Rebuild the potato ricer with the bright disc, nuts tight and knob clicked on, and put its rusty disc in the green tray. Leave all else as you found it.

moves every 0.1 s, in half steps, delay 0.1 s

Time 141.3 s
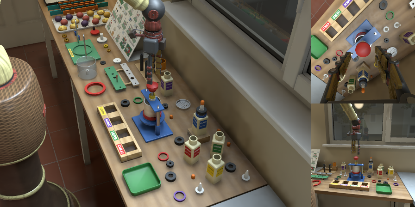C540 R500716554501600500527500596062e409591552

hold
hold
hold
R499508499
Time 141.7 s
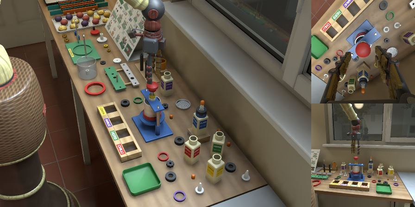C540 R499716554501600500527500596062e409591552

R497522497
R497540497
R499550496
R497542497
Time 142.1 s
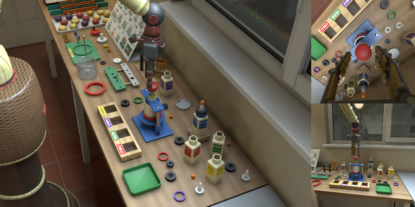C540 R499724554500600500527500596062e413594552

R497526497501502499476
R497510500501500499500
hold
hold
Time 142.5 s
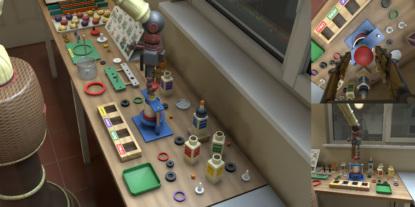C540 R499728554501600500527500596062e414596552

hold
hold
hold
hold
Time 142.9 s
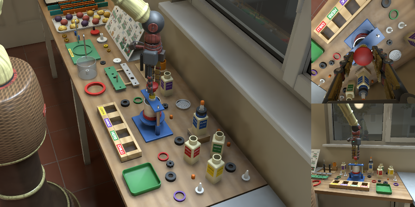C540 R499728554501600500527500596046e414596552

hold
R497484497500500500492
R497468497
R499444499
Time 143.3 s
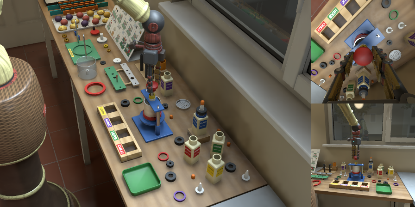C540 R499726553501600500527500596045e413595552

R497430500
R497434500
R497446500
R499448499
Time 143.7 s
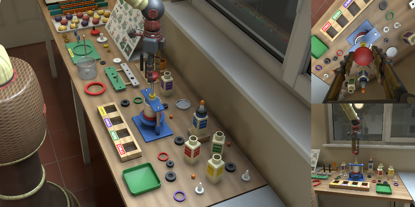C540 R499713554501600500527500596045e408590552

R501440496500498500500
R505432483500490500500
R508432469500480500500
R514448455500472500500
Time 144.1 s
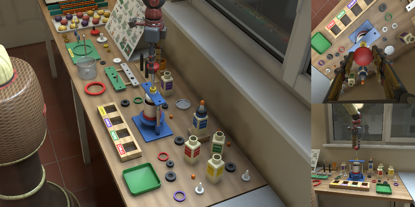C540 R500700550500600500519500598045e404586551

R518468447500466500500
R519486446500464500500
R519494446499464499500
R519502446499464499500
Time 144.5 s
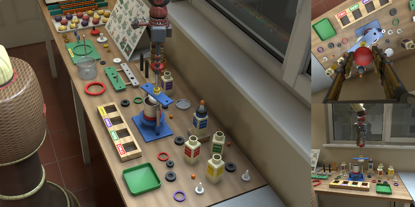C540 R505697539500600500493500600045e407587546

R518512447499464499500
R518526447500466497500
R516542449500466500500
R512564462500474500500
